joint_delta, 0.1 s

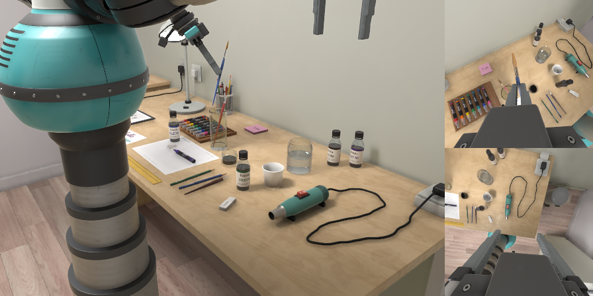R joints 114 49 -95 103 -72 99 -125, 389 -182 416, 0 0 -100, 0 -100 0, 80. L joints 64 69 -67 91 94 -58 -14, 495 291 259, 41 -36 -84, -53 -84 11, 6. Torso joints 211. Camera -209 -588 496, 58 71 -39, 77 -64 -2

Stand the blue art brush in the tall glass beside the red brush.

L485509501497473551560494
